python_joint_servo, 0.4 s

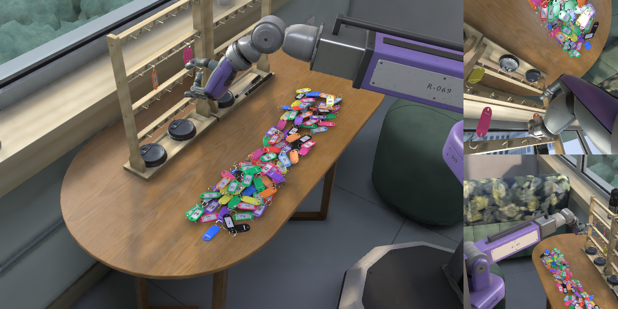R joints 25 97 73 12 -50 -158, 718 -298 240, 81 -56 -18, 14 48 -87, 28, tips 15 16 122, 15 82 123, 7 36 86, -8 32 78, -19 32 70. Torso joints 554. Camera 766 621 837, -12 -73 -67, -99 16 0
arm.servo_j([0.430, 1.691, 0.073, 0.209, -0.872, -2.749])
arm.gripper.move(0.028)
arm.move_thumb(0.015, 0.016, 0.122)
arm.move_index(0.015, 0.082, 0.123)
arm.move_middle(0.007, 0.036, 0.086)
arm.move_ring(-0.008, 0.032, 0.078)
arm.move_little(-0.019, 0.032, 0.070)
torso.move(0.554)

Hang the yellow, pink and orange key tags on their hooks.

arm.servo_j([0.330, 1.666, 0.070, -0.396, -0.913, -2.762])
arm.gripper.move(0.013)
arm.move_thumb(0.015, 0.024, 0.122)
arm.move_index(0.015, 0.067, 0.123)
arm.move_ring(-0.008, 0.031, 0.077)
arm.move_little(-0.018, 0.032, 0.070)
